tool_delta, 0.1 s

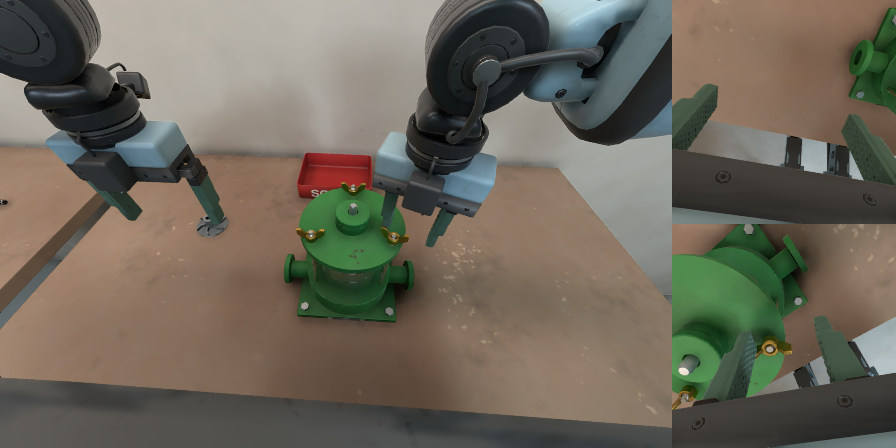R 101 264 212, 0 100 1, 90 0 -43, 52. L -226 251 231, 0 100 -1, 100 0 -6, 110. Base. Camera 482, 0 77 64, 100 0 0

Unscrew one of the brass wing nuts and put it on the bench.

R500493501500500502501 L500500500 B500500500
